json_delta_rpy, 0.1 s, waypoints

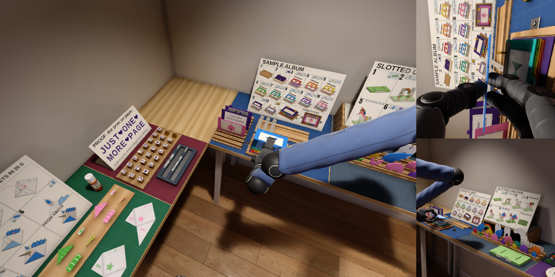R 736 -222 886, 92 -31 -24, -22 9 -97, 0, tips 0 -10 176, 15 10 178, -15 10 178. Base. Camera 135 1 1588, 66 6 -75, 9 -100 0

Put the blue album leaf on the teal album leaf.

{"arm": {"position": {"x": 4.3, "y": -1.5, "z": -11.3}, "rotation": {"roll": -0.2, "pitch": 0.0, "yaw": 0.3}, "thumb": {"thumb_x": 0.0, "thumb_y": 23.9, "thumb_z": -13.3}, "index": {"index_x": 0.0, "index_y": -17.9, "index_z": -8.2}, "middle": {"middle_x": 0.0, "middle_y": -19.0, "middle_z": -8.9}}, "base": {"forward": 0.1, "left": 0.0, "turn_left": 0.0}}
